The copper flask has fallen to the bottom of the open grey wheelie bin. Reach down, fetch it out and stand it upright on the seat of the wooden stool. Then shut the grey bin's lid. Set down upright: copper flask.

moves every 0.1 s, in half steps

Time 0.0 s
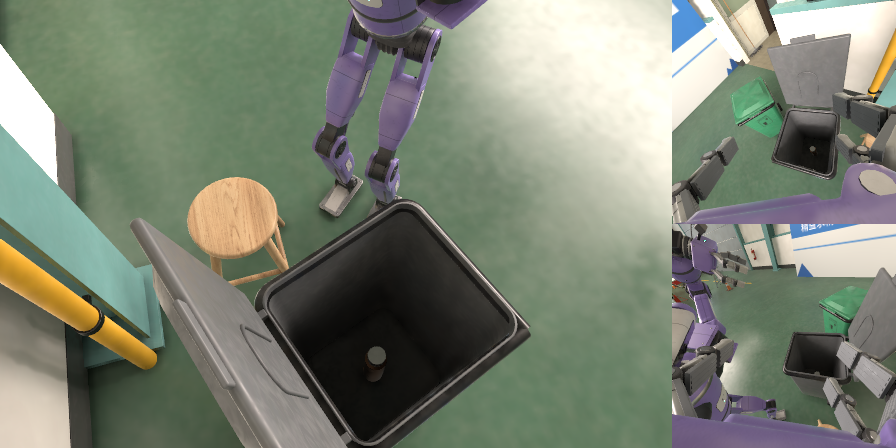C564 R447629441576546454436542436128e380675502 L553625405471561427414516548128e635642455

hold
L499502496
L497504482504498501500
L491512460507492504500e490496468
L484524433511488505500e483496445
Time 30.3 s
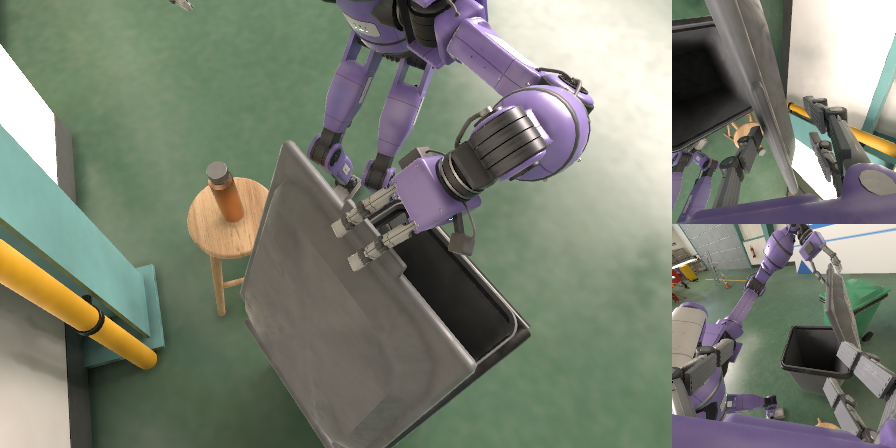C564 R447651441576547455436542436128e377688516 L513677332439579491433442453066e590678390

L584538562516510501500e587502552
L577540558516510501500
L570540552516510501500
L569548551514510502500
L570556552514508502500
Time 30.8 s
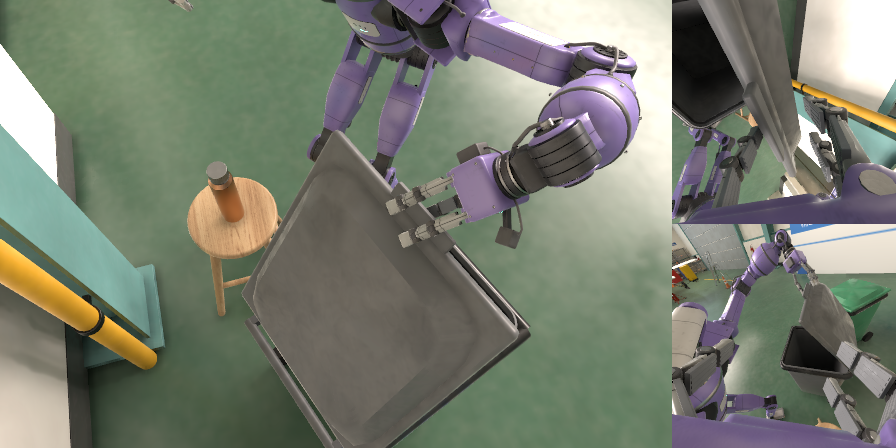C564 R447651441576547455436542436128e377688516 L533689346438578506430448451066e611677405

L572564552514508502500
L570566552512508501500
L567570550512506501500
L565574548510506503503e526468562
L562578545509506505500
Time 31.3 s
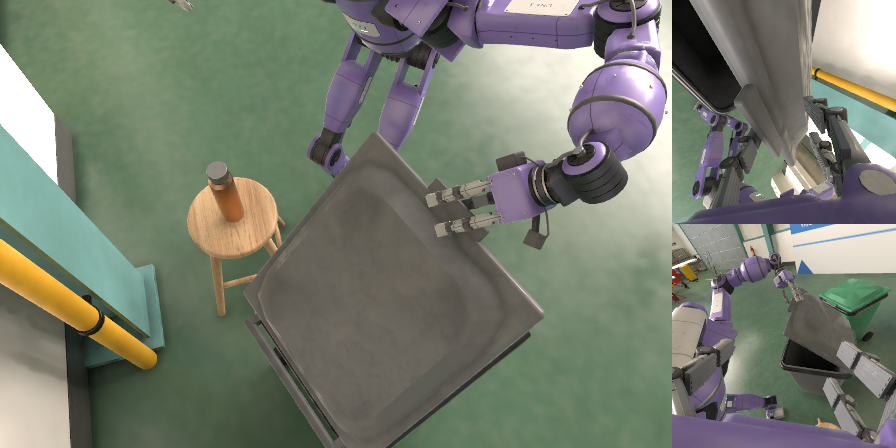C564 R447651441576547455436542436128e377688516 L552709359436575518429450450066e623667425

L559580542507506506504
L557584541505504506500
L553586538505504506504
L548590535502504507500
L545592532500504508500
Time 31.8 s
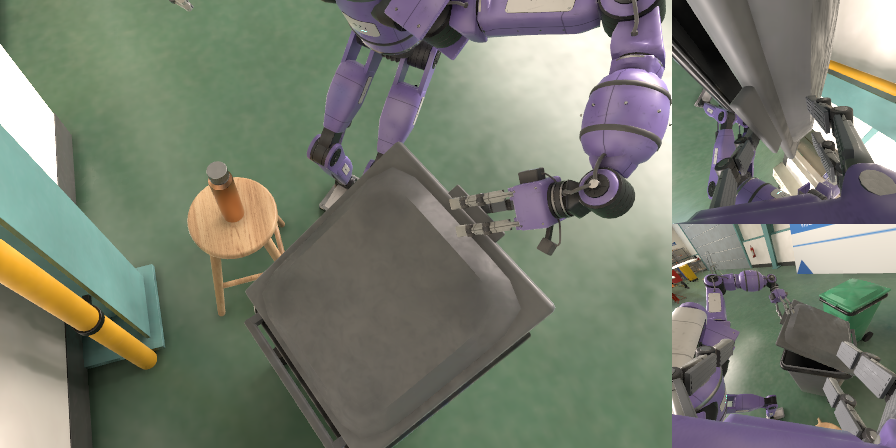C564 R448651441576547455436542436128e377688516 L567733370431569523431447451073e625663434

L544592529498504508500e506512500
L540594526497502510504e506518493
L537596523495500511500e503520484
L537598523493500510500e500524477
L532600520490500512500
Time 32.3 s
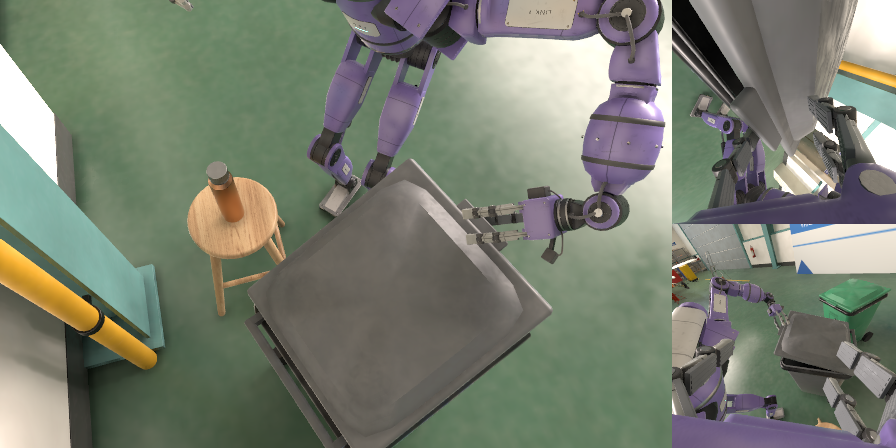C564 R447651441576547454436542436128e377688516 L577760377424562520437437455077e626668431

L529600517488500511500
L526602512488500511500
L522602511488498513503
L517594507488498511500
L513582506489498509500
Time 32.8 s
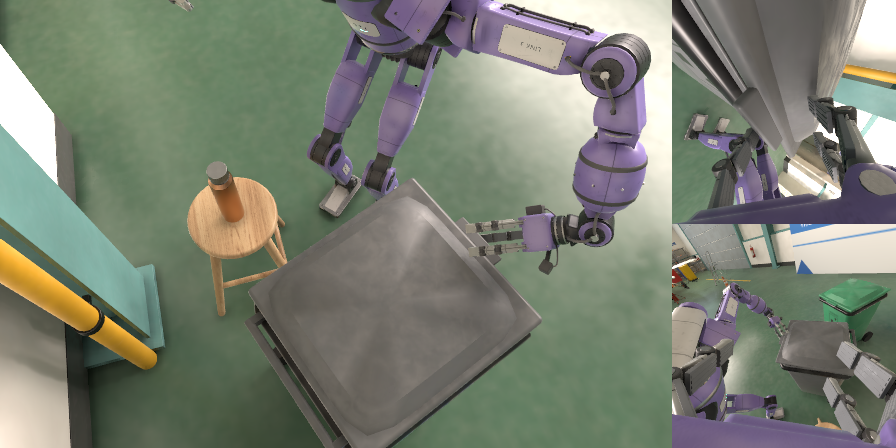C564 R448651441576547454436542436128e377688516 L583788380416553513446425462078e623681417

L507566504490498507500
L503552503492500506500
L500528500
hold
hold
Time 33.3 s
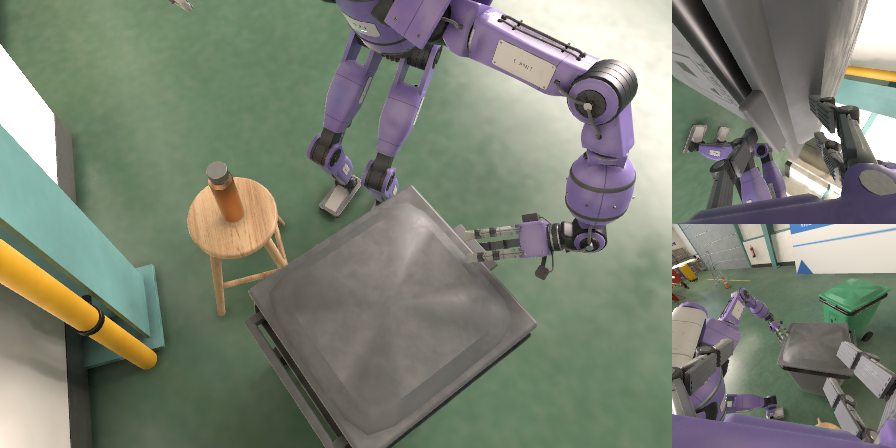C564 R447651441576547455436542436128e377688516 L584797381414550510449421465080e620691410

L501500502
L504500501
L515492498
L528482498500500500503
L540468497
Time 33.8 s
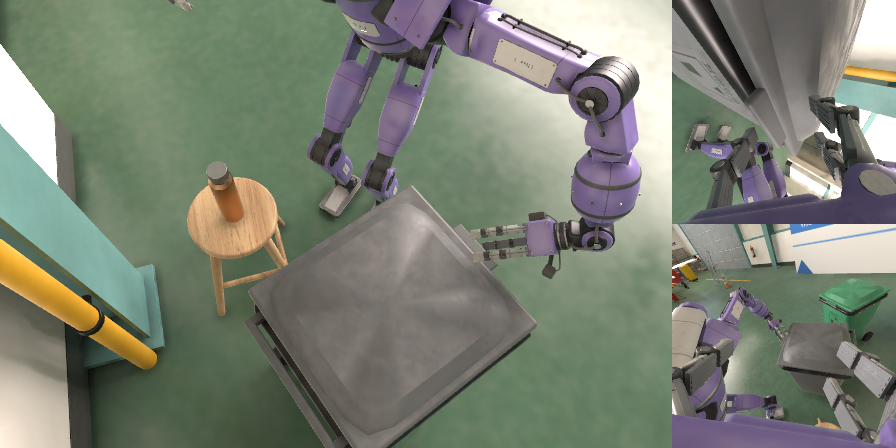C564 R447651441576547455436542436128e377688516 L588794380414551510449421465080e620690411

L545456496500500500520
L535436495
L524418497502500501536
L518408497
L517410499500500500519
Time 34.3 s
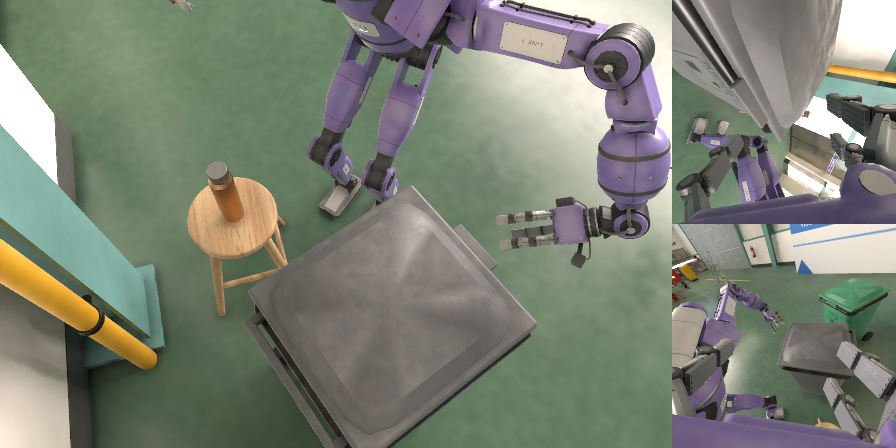C564 R447651441576547455436542436128e377688516 L597774379415551510449421465119e624679420

L515424500e514460544
L511444499e511476534
L504470499
hold
hold
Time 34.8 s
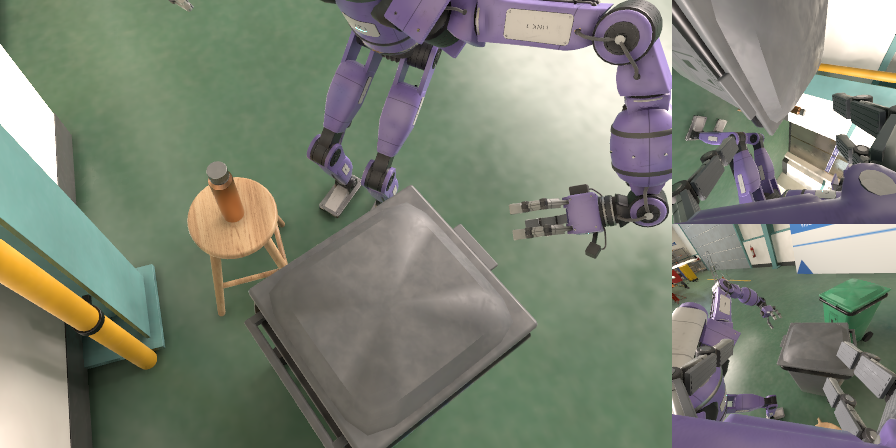C564 R447651441576547455436542436128e377688515 L598763379415551510449421465128e626672427

hold
L500500500
hold
hold
hold
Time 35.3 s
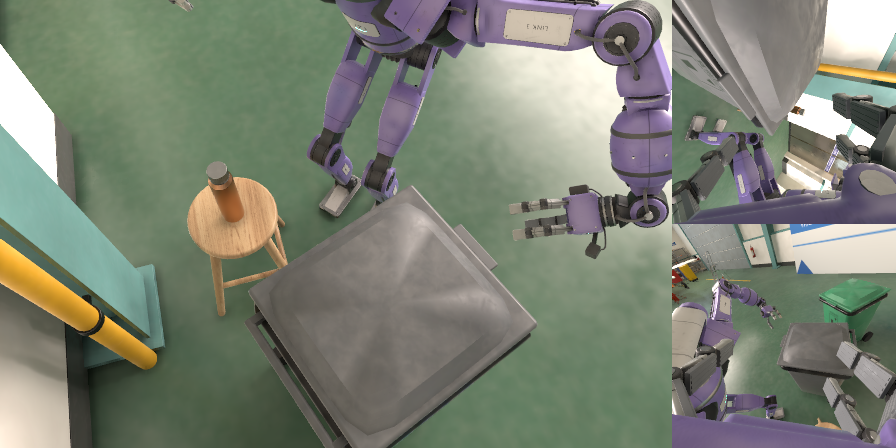C564 R447651441576547455436542436128e377688515 L598763379414551510449421465128e626672427

hold
hold
hold
hold
hold
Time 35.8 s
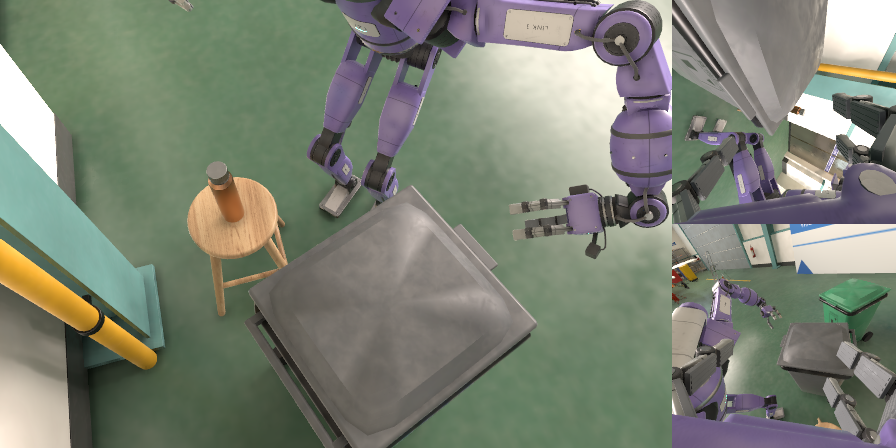C564 R447651441576547455436542436128e377688516 L599763379414551510449421465128e626672427

done
